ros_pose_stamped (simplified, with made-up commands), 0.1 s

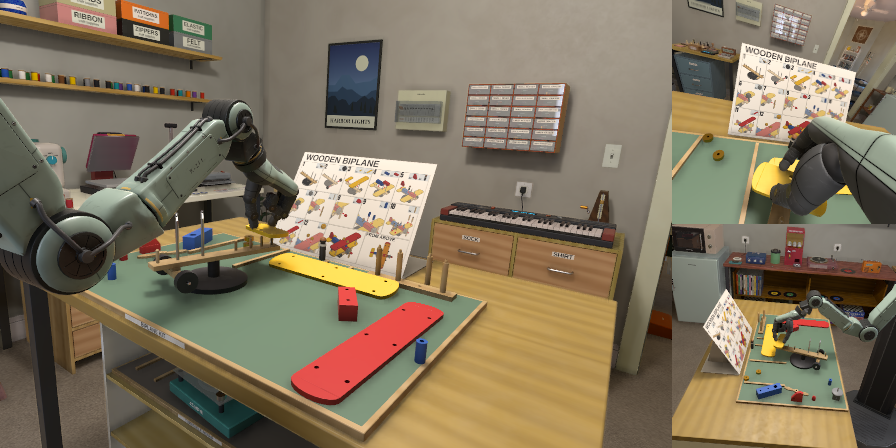R 498 -490 127, 34 8 -94, 20 -98 -1, 13, tips 18 34 149, 20 78 151, 8 54 75, -14 52 67. Base. Camera -401 -254 332, 89 -41 -22, -41 -91 5
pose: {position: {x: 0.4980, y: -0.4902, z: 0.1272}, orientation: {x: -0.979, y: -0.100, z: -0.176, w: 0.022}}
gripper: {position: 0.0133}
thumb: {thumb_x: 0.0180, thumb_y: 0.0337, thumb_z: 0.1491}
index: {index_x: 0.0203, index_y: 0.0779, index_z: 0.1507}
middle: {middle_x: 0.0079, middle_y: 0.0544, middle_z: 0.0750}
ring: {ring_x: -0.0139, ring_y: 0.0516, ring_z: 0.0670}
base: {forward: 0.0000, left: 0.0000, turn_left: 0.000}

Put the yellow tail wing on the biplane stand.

pose: {position: {x: 0.4981, y: -0.4903, z: 0.1267}, orientation: {x: -0.978, y: -0.103, z: -0.178, w: 0.022}}
gripper: {position: 0.0000}
thumb: {thumb_x: 0.0206, thumb_y: 0.0525, thumb_z: 0.1438}
index: {index_x: 0.0231, index_y: 0.0586, index_z: 0.1449}
middle: {middle_x: 0.0079, middle_y: 0.0545, middle_z: 0.0750}
ring: {ring_x: -0.0139, ring_y: 0.0516, ring_z: 0.0671}
base: {forward: -0.0001, left: 0.0000, turn_left: 0.000}
